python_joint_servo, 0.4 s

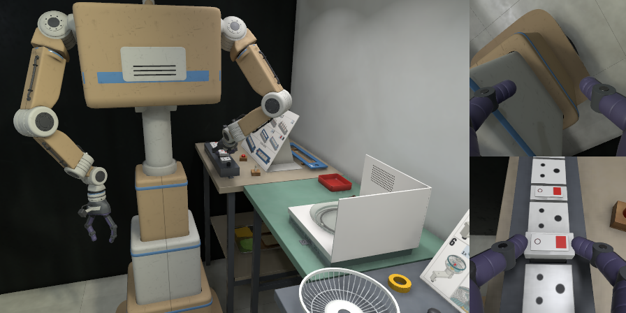R joints -31 32 -35 102 34 -18 116, 270 -314 934, 77 -3 -63, -3 -100 1, 38, tips 0 -26 145, 0 28 146. L joints -30 19 -41 73 -1 -46 -77, -56 225 757, -17 -2 -98, 53 84 -11, 58, tips 0 38 146, 0 -37 147. Torso joints 754. Base. Camera -1195 49 1454, 91 -26 -34, -27 -96 1
right.servo_j([-0.536, 0.561, -0.619, 1.784, 0.587, -0.322, 2.027])
right.gripper.move(0.038)
right.move_thumb(0.000, -0.026, 0.145)
right.move_index(0.000, 0.028, 0.146)
left.servo_j([-0.518, 0.323, -0.724, 1.280, -0.026, -0.799, -1.343])
left.gripper.move(0.058)
left.move_thumb(0.000, 0.038, 0.146)
left.move_index(0.000, -0.037, 0.147)
torso.move(0.754)
base.move(0.000, 0.000, 0.000)

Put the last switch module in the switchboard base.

right.servo_j([-0.508, 0.530, -0.622, 1.687, 0.566, -0.267, 2.053])
right.gripper.move(0.023)
right.move_thumb(0.000, 0.010, 0.128)
right.move_index(0.000, -0.025, 0.114)
left.servo_j([-0.518, 0.323, -0.724, 1.281, -0.026, -0.800, -1.343])
left.gripper.move(0.059)
left.move_index(0.000, -0.038, 0.147)
